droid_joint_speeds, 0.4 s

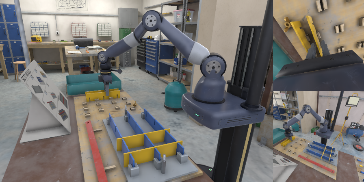R joints 34 61 58 0 61 -38, 541 -329 54, 0 0 -100, -7 100 0, 22. Torso joints 531. Base. Camera 664 751 434, -26 -91 -32, -96 28 1

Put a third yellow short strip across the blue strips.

[0.00, -0.01, 0.02, 0.00, -0.03, 0.00, 1.00, 0.000, 0.000, 0.000, 0.000]
